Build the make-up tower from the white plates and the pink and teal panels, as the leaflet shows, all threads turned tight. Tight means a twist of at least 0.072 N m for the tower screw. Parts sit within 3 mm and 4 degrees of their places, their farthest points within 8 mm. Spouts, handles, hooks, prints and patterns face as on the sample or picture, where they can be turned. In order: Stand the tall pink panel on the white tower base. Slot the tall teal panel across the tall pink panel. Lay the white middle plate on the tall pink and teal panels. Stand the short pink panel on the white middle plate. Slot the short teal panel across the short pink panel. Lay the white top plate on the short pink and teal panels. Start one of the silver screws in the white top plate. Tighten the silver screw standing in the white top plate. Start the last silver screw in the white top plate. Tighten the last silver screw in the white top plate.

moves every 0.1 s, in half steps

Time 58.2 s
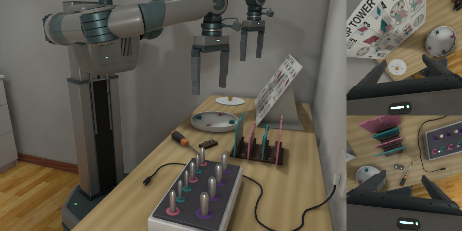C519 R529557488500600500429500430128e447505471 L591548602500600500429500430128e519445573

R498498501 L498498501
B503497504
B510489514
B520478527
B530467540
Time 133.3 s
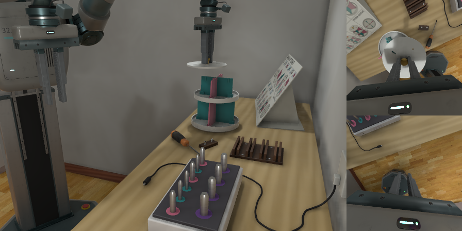C519 R429548422500600500426500433022e352492387 L533544549500600500438500421024e470441505

L512504508500460500500
L514504510500458500500
L514504510500456500500e520528490
L516504509500456500500e521528492
L514504510499456498500e518526491
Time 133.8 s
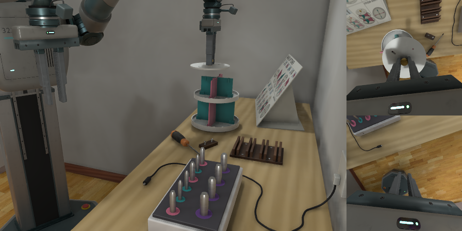C519 R429548422500600500426500433022e352492387 L537546550500600500466500406024e474446503

L514502510499456498500e520530490
L514504510500456500500e520530490
L516502509500456500500e521530492
L516504509500456500500e521530492
L516504509500456500500e521530492
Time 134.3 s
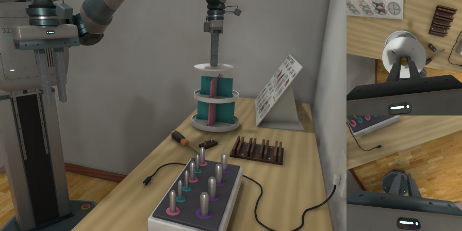C519 R429547422500600500426500433022e352492387 L541547552500600500496500400024e478452502

L514504510500458500500e519530493
L514504510500458500500e519530495
L514508510499458498500e519532495
L514516508500460500500e519532495
L509526507502470499500
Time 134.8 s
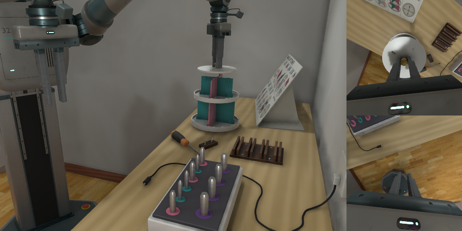C519 R429548422500600500426500433022e352492387 L545550554500600500530500405024e483458501

L503534503500482500500
L499526503
hold
hold
hold
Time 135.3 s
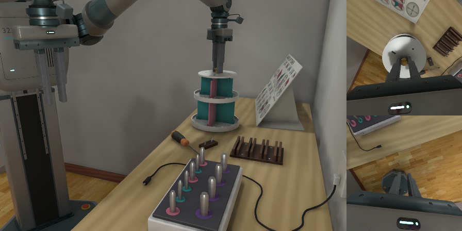C519 R429547422500600500426500433022e352492387 L545554555500600500535500406024e485461501

hold
L496498500
L495500498
L496502500
L496502500
L496504501
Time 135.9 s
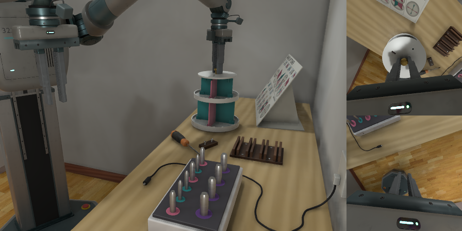C519 R429548422500600500426500433022e352492387 L545555554500600500535500406024e485462501

L496506500
L496506501
L497506499
L498506501
L498508501
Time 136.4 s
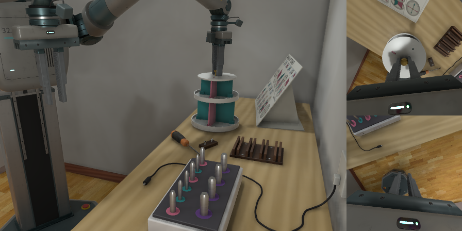C519 R428547422500600500426500433022e352492387 L545557554500600500535500406024e485463501

hold
hold
hold
L498500501
L498498501500500500515
L496496501
